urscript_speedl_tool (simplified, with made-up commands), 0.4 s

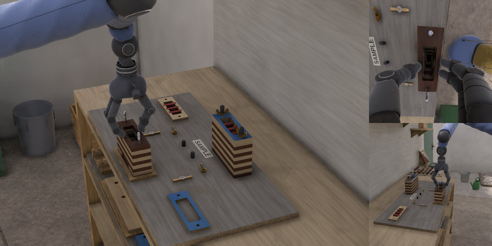R -188 879 1637, -1 100 0, -94 -1 -35, 42, tips 0 -33 177, 15 32 178, -15 31 178. Base. Camera 1025, -1 47 88, 100 3 0

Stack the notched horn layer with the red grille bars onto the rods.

speedl(in_tool([-0.048, -0.091, -0.078, 0.00, 0.00, 0.00]), a=5)
rq_move(183)
set_thumb([0.000, 0.002, -0.001])
set_index([0.000, 0.000, 0.000])
set_middle([0.000, 0.000, 0.000])
set_base([0.000, 0.000, 0.000])
